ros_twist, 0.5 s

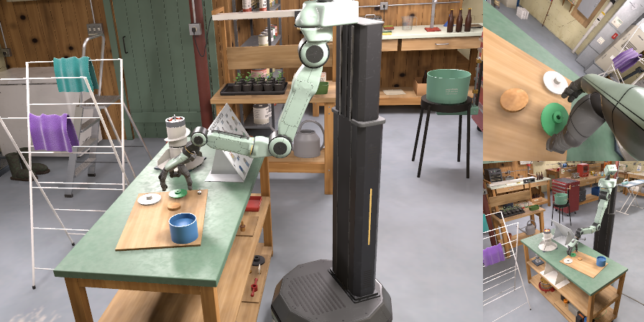R 650 -211 57, 0 0 -100, 89 -45 0, 98, tips 19 -2 148, 31 114 150, 8 115 150, -13 48 80. Base. Camera 888 1737 982, -25 -89 -39, -95 30 -7

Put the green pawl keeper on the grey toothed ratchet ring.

twist: {linear: {x: -0.001, y: 0.001, z: -0.028}, angular: {x: 0.00, y: 0.00, z: 0.01}}
gripper: {position: 0.093}
thumb: {thumb_x: 0.000, thumb_y: 0.008, thumb_z: 0.000}
index: {index_x: 0.000, index_y: -0.004, index_z: 0.000}
middle: {middle_x: 0.000, middle_y: -0.008, middle_z: 0.000}
ring: {ring_x: 0.000, ring_y: 0.000, ring_z: 0.000}
cmd_vel: {linear: {x: 0.000, y: 0.000}, angular: {z: 0.000}}
